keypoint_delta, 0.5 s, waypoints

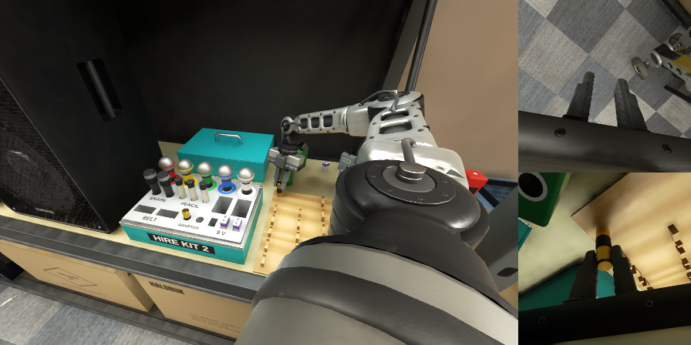R 74 452 540, -16 97 -21, 81 1 -58, 18. L -410 290 -328, -7 97 25, 97 0 26, 26. Base. Head -58 37. Camera 1341, 0 60 80, 100 0 0

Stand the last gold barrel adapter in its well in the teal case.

R453368422510501512466499519 L500500500500500500500500500 B500500500 E501500
